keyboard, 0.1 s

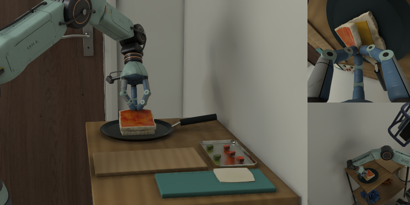R -57 385 1523, 6 84 -55, 81 28 52, 5, tips 0 -11 146, 9 5 146, -9 5 145. Base. Camera 457, 0 24 97, 100 0 0

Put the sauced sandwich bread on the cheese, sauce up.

> f5 w2 x4 thumb 0 -1 0 index 1 1 0 middle -1 1 1
